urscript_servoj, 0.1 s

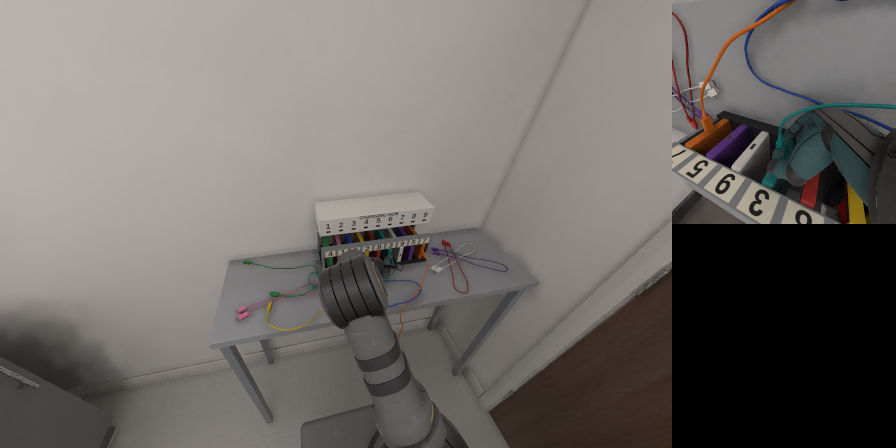R joints -30 38 -41 112 -87 14 -52, 557 -179 915, 72 -70 -1, -5 -4 -100, 4, tips 15 27 90, 15 48 92, 5 38 53. Torso joints 516. Base. Camera 25 141 1504, 79 -17 -59, -21 -98 0
servoj([-0.5306, 0.6615, -0.7221, 1.9541, -1.5179, 0.2432, -0.9010])
rq_move(244)
set_thumb([0.015, 0.027, 0.090])
set_index([0.015, 0.048, 0.092])
set_middle([0.005, 0.038, 0.053])
set_torso([0.516])
set_base([0.000, 0.000, 0.0000])

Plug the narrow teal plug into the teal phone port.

servoj([-0.5193, 0.6691, -0.7117, 1.9372, -1.4966, 0.2447, -0.9230])
rq_move(254)
set_thumb([0.015, 0.036, 0.087])
set_index([0.018, 0.039, 0.087])
set_base([0.000, 0.000, 0.0001])
